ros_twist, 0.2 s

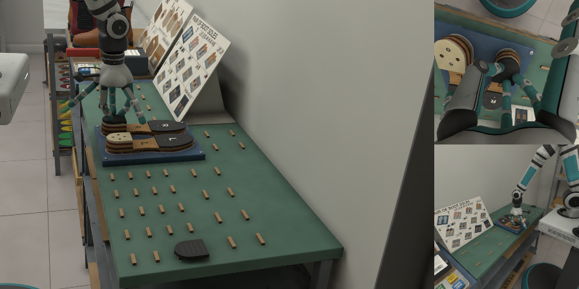R 390 150 80, 0 0 -100, 53 85 0, 24, tips 0 -21 146, 114 -37 128, 12 16 146, -12 16 146, -111 -36 129. Base. Camera 393 -1233 641, 19 89 -42, 98 -18 8

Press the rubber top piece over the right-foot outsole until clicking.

twist: {linear: {x: -0.007, y: 0.001, z: -0.027}, angular: {x: 0.00, y: 0.00, z: 0.00}}
gripper: {position: 0.024}
thumb: {thumb_x: 0.000, thumb_y: 0.007, thumb_z: 0.001}
index: {index_x: 0.000, index_y: 0.000, index_z: 0.000}
middle: {middle_x: 0.000, middle_y: 0.000, middle_z: 0.000}
ring: {ring_x: 0.000, ring_y: 0.000, ring_z: 0.000}
little: {little_x: 0.000, little_y: 0.000, little_z: 0.000}
cmd_vel: {linear: {x: 0.000, y: 0.000}, angular: {z: 0.00}}
